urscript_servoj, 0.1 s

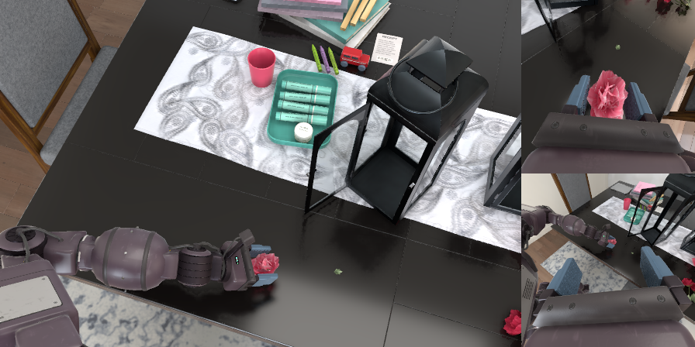R joints 85 49 -21 138 -95 64 15, 451 8 478, 15 92 -36, 98 -9 19, 94. L joints -2 63 -2 127 22 -31 -140, 548 373 77, 85 -22 -49, -24 -97 2, 55. Torso joints 162. Camera 349 -16 1292, 21 43 -88, 89 -45 -1
servoj([1.4919, 0.8525, -0.3616, 2.4158, -1.6628, 1.1110, 0.2624]) # right
rq_move(0) # right
servoj([-0.0292, 1.0983, -0.0425, 2.2209, 0.3765, -0.5391, -2.4519]) # left
rq_move(106) # left
set_torso([0.162])

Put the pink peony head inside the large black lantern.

servoj([1.4914, 0.8524, -0.3616, 2.4152, -1.6623, 1.1106, 0.2613]) # right
servoj([0.1042, 0.9970, -0.0725, 2.1980, 0.2999, -0.7165, -2.4066]) # left
rq_move(109) # left
